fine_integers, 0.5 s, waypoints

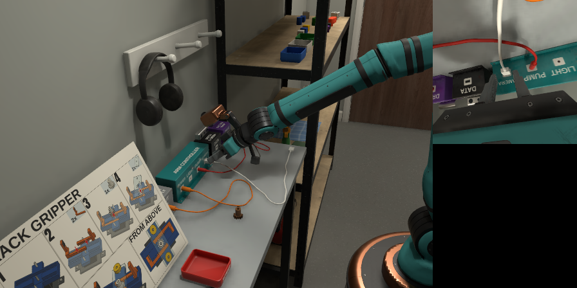R 757 185 52, 75 9 -65, -12 99 0, 34. Camera 157 1160 682, 46 -76 -45, -86 -50 -3
75715,18514,5180,-1371,22804,673,3394

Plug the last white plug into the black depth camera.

67261,10296,7678,5301,22494,-2308,3394
